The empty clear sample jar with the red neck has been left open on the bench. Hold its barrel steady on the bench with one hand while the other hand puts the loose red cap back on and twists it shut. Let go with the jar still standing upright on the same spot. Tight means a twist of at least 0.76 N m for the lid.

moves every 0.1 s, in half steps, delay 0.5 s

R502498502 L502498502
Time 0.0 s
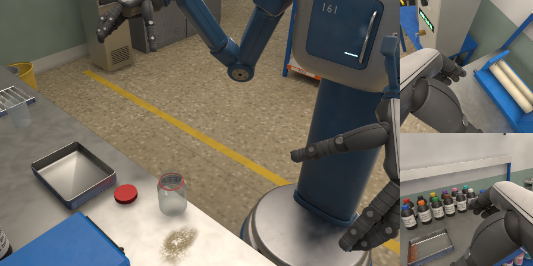C537 R445609516484568429404473495136t521485675i530648677m506649678r482650673l460647646e547664586 L552609351422563495468468589136t521515675i530352677m506351678r482350673l460353646e678623352

hold
Ri501500500m501500500r500485502l500497502
Ri503500500m502500500r501441491l502469509
Ri503500500m503500500r502417458l509424494
Rr503431425l510415454
Rr502470436l506447436
Rl501486452
Rr501500492l500500482
Ri501498501r501500497l501502492
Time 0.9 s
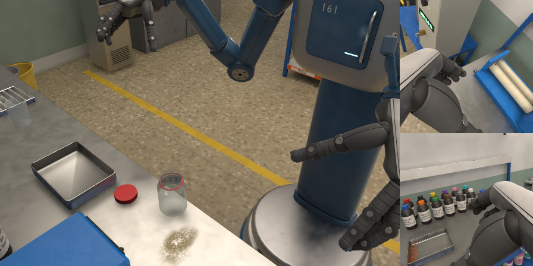C537 R445609516484568429404473495136t521485675i532648677m507649678r483606670l462625654e547664586 L552609351423563495468468589136t521515675i530352677m506351678r482350673l460353646e678623352

R504504483502496502500t500504501i501493501m500496500 L493508508498504502500t500497501i500503501m500504500r500504500l500503501
R505516456509488504500t500507502i500490501m500493500 L480524519495510503500t500493501i500507501m500507500r500507500l500505503
R505528423518480506500t500509501i500490500m500490500 L460544533491518506500t500490501i500510501m500510500r500510500l500507504
R508538396522472507500t500510501i500491500m500490500 L444556545490524508500t500496501i500503500m500502500r500505500l500504502
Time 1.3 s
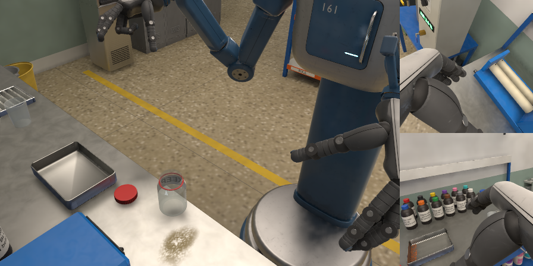C537 R445609516484568429404473495136t521484675i533648677m509649678r485557596l469554591e547664586 L552609351423563495468468589136t521515675i530352677m506351678r482350673l460353646e678623352

R509542377526466508500t500510500i500490500m500489500 L435562558488528511500t500487502i500507501m500504500r500505500l501504502e510536528
R510542371529464510500t500510500i500490500m500489500 L434560564487530513500t500498500i500501500r500502500l500499500e508534529
R512540370529464512500t500509500i500496500m500490500 L437558565487530513500t500496500i500502500m500502500r500502500l500501501e508536529
R513542372527462512500t500503500i500497500m500495500e399470478 L439560567489530513500t500489501i500506501m500504500e505536530
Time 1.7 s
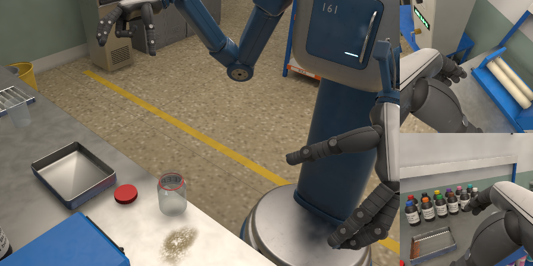C537 R445612510487571431405472489131t521489677i534639678m509644678r486557594l470555585e546664586 L549612353422562497473470591131t521510677i530358678m506356678r482356673l460356648e679625353

R511544373527462512500t500502500m500497500e396468464 L441562566489530513500t500502500i500499500m500501500
R509548373529462512500t500502500e393464452 L443566566489530513500t500496500i500502500m500503500
R509554375529460512500e399464441 L447570565489530513500t500509498i500496499m500499500
R508560377527460512500t500499500m500499500e410470426 L453574564490528512500
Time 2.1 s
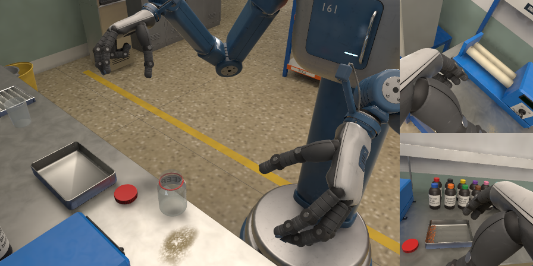C537 R447622485498584445413472460104t522503677i534626678m509629678r486557594l470555585e532659588 L535624366418557508494477597117t522501678i530363679m506362678r482362673l461361650e679631358

R506568382527462512500t500505500i500496500m500496500r500501497l500500498e426478416 L458578561490524510500
R503576387525462513500t500501500i500500499m501500500r499500500l500500499e440484407 L462582558492524510500
R503576401523466511500t500503500i500499500m500499500r499500500e458492411 L466580551492520510500
R502572418519472510500t500499499i500502500m500502500 L475574543493516508500
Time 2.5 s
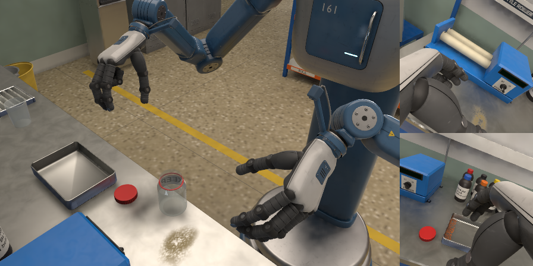C537 R449634460505594466430479432097t522507677i533625678m509625678r486557594l470555585e509652582 L522637380417552521517486598112t522498678i530365679m506364678r482362673l460362650e679639364

R503556438512480508500r500500501 L483558533495512505500
R503542456508486507500i500501500 L489542525497510503500
R503524475503492503500 L493524516498506502500
R502508489498496502500
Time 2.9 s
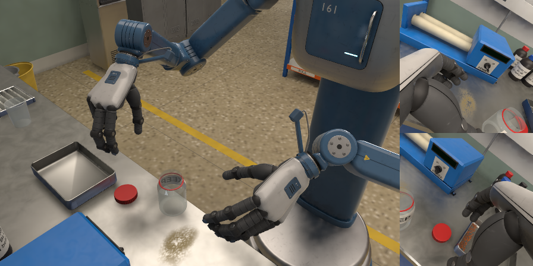C537 R450650437504599489454492412093t522509677i533623678m509624678r486557593l470555584e492645565 L512654393419549533535495593120t521504677i530363678m506363678r482362673l460362650e679645370

R502500498 L502500502
hold
hold
hold
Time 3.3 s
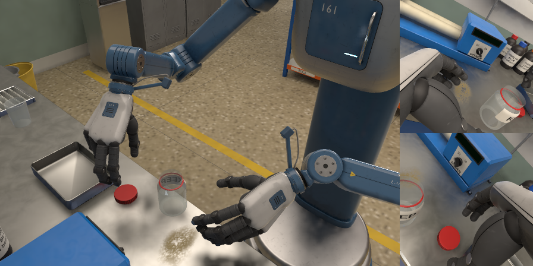C537 R449662426501600501467501406095t522508676i534624678m509625678r486557594l469555584e487644551 L508665399421547538543500590120t521504677i530363678m506363678r482362673l460362650e678650375

hold
R502494502 L502496502
hold
hold
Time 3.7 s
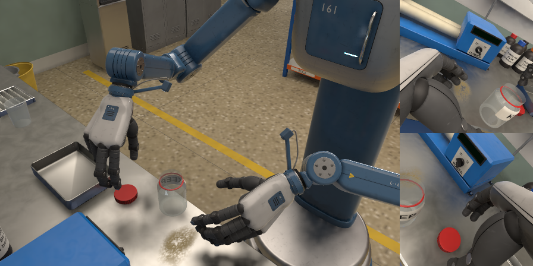C537 R449663425500600500468500405095t522508676i534624678m509625678r486557594l469555584e487645550 L508666400421547538544500590120t521504677i530363678m506363678r482362673l460362650e678650376

L502498500
hold
R502502500t500504500i500498500m500498500 L498498502t500498500i500501500m500502500r500502500l500499499
R501514496t500505500i500495500m500495500 L484502510t500495500i500504500m500505500r500505500l500501501
R500530492 L466508520t500495500m500505500r500505500l500504502e457516512
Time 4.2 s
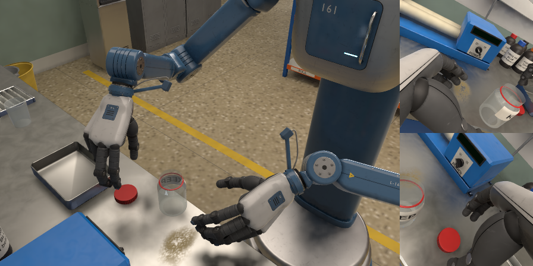C537 R449662426500600500468500405095t522508676i534624678m509625678r486557594l469555584e487645551 L508666400421547538544500590120t521504677i530363678m506363678r482362673l460362650e678650376

R498542490t500505500i500498500m500498500r500500499 L449510528t500495500i500503500m500505500r500505500l500506503e440522517
R498548490t500510500i500496500m500496499r500501496l501501497 L439508532i500503500e431524522
R499552494t499500500i500499500m500499500r500501500l501500500 L438504534i500503500m500502500r500502500l501501501e427522522
R501550496r500500501 L440502534t500498500i500499500l501501500e430520524
R502544500 L447498528t500494500i500501500m500502500e437516520
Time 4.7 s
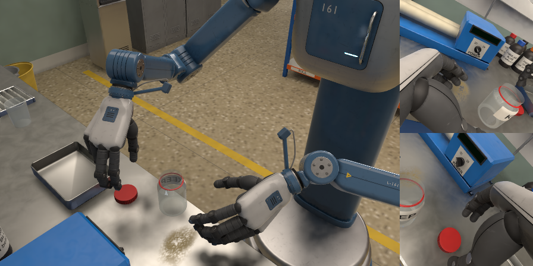C537 R449664425500600500468500405088t522512676i533621678m509621678r486557594l469555584e487645550 L506666401421547539544500590113t522501677i530366678m506366678r482365673l460362650e676651377

R502536500l500500501 L458498524t499500500m500501500e449512518
R502526500 L471498517t500502500e462506513
R504518499 L482498512t500503500i500501500e474504510
L493498504e484502503
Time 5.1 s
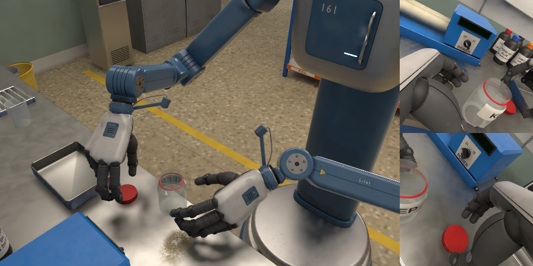C537 R448675423501600500468501405080t522517676i533618678m509619678r486557592l470556583e490648550 L493668407421547539544500590106t522497677i530369678m506370678r482369672l461367653e664656381

Le492500500
Rt501501501
hold
Rt501504501i500498500m500498500 Lt500498500m500502500r500502500l499501500
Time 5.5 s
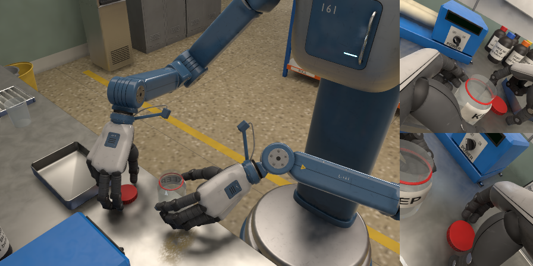C537 R448682423500600500468500405084t521513676i534619678m509619678r486557594l470556584e493650551 L484669412421547539544500590104t521496677i530370678m506371678r482369672l462372655e653658385

R504508501t501505500i500495500m500495500 Lt500495500i500503500m500505500r500505500l499504500
R504506501 Lm500505500r500505500
R504502501i500495500m500495500 L500498500t500495500i500503500m500505500r500505500
R504500501i500495500m500495500 Lt500496500i500503500m500505500r500505500
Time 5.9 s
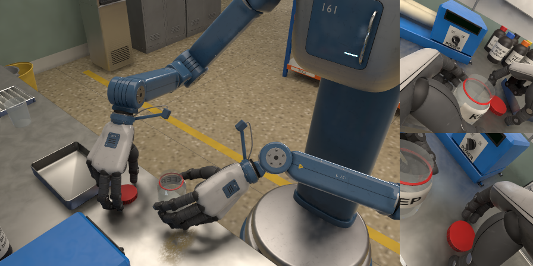C537 R448682423500600501468501405084t521513676i534619678m509619678r486557594l470556585e493650550 L483669412421547538544500590105t521496677i530370678m506371678r482369672l462372655e652658385

R504498501t500505500i500495500m500495500 Lt500496500i500504500m500505500r500505500
Rt500505500i500495500m500496500 Lt500496500m500505500r500505500l498490497
R504498499t500505500i500495500m500496500 Lt500496500i500504500m500505500r500505500
Rt500505500i500495500m500496500 Lt500496500i500504500m500505500r500505500
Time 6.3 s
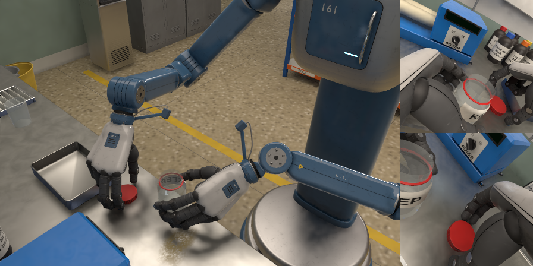C537 R448682423500600501468501405079t521514677i534614678m509615678r486557594l470556585e492650550 L483669412421547538544500590097t521492677i530373678m506376678r482374672l463381657e652659385

Rt500505500i500495500m500496500 L502498500t500496500i500504500m500505500r500505500
R502494500t500505500i500495500m500496500 Lt500496500i500504500m500505500r500505500
R502482502t500505500i500495500m500496500 Lt500496500i500504500m500505500r500505500
R502464502500496500500t501500500i500499500m500496500 Lt500496500i500504500m500505500r500505500
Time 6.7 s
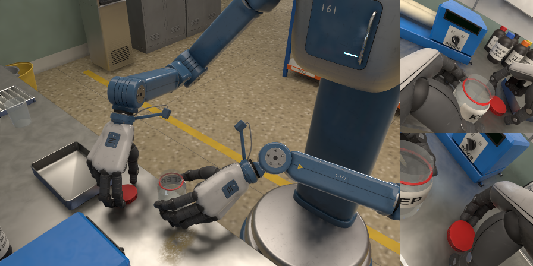C537 R448682423500600500468501405070t521517677i533608678m509609678r486557594l470556585e493650551 L483669412421547538544500590087t522487677i530377678m506382678r482380672l462378656e651659385

R504442501500484500500m500496500 Lt500501500i500504500m499500500r500505500
R504424499500466500500t501509499i500496499m500498499l500500499 Li500505500m500499500r500505500
R504414499500440502500t501521497i499490498m500494498r500500496l501501497 Li500505500r500505500
R506412499500422500500t501531495i499486497m500490497l501501496e436440463 Li500505500r500505500
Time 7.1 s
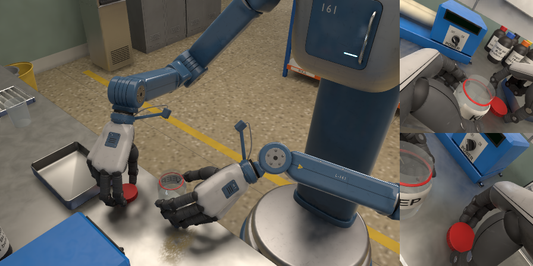C537 R448681423500600500468500405060t521522677i534603678m509604678r486557594l470556585e493650551 L483669412421547538544500590076t522482677i529382678m506388678r483387672l462376656e651659385

R508418498500412500500t501530494i498485496m500488496r500500496l501501496e441440446 Li500506500r500499500
R514426497500410498500t502530494i498483496m500486496r500500496l501501497e448444432 Li500506500
R517436494502410498500r500501496l501501497 L504498499i500501500
R521444493502410498500t503530494i498484497r500501496l500501497 Lt500487499i500505499m500503499r500501500l499496499
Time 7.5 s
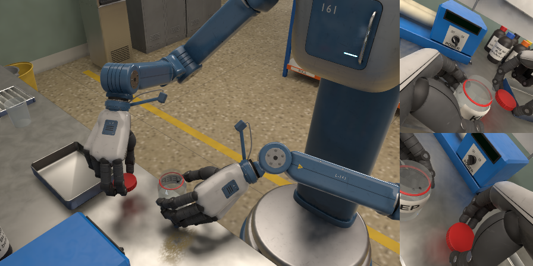C537 R449669423500600500484500401058t522522677i534601678m509602678r486557593l469556584e487645550 L483669412421547538544500590074t521483677i529388678m506388678r483393673l462376656e651659385

R527454492502410498500r500501496l500501497 Lt501476497i500510498m500506498r500503500l499497499
R531462491502412498500e466438411 Lt502469495i500516497m500508498r500504499
R538470487502412500500r500501496l500501497e456414424 Lt502472496r500504499l500501500
R540474487504410499500e452392431 Lt501471496i499519497m500509499l500502501
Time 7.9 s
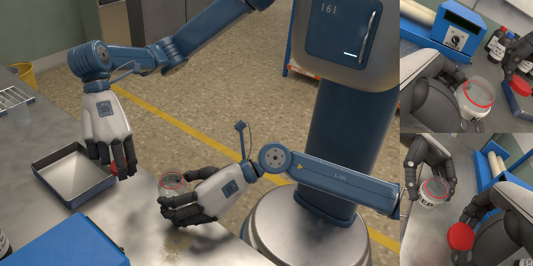C537 R450654422498600500545500411056t521524676i534601678m509602677r486557588l470557579e475633542 L483669412421547538543500590073t522484677i529393679m506388678r483393673l462376656e651659385

R544482486504410499500e460390429
R548488485502412500500r499502498l500500498e471396425
R554494484502412500500e481400422 Lt501471495l500499500
R556496483502412500500e490404418
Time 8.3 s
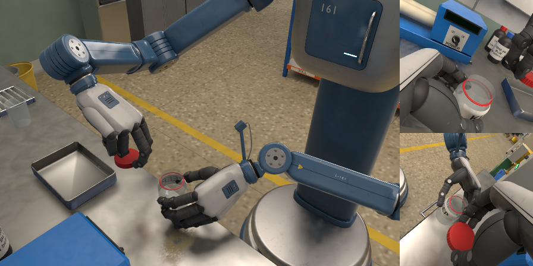C537 R456646421499600499590500456056t521524676i534601678m509602677r486558583l469558575e468622526 L483669412421547538543500590067t522480676i530392678m506390677r482394672l461373655e652659385

R559502481502412500500e499406412
R561504480502414500500e506404415
R556508483502424502500e511410420
R546506488502436502500e514418433
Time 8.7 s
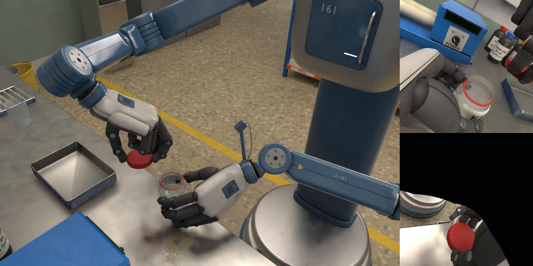C537 R465644417499600499598501520056t521524676i534601678m509602677r486560580l469559573e460601514 L483669412421547538544500590067t522480677i529393678m506391678r482394672l461375656e652659385

R535506492502450500500e515436447
R523502495502466500500e514456460
R512502499502484500500e510482473
Re506496488
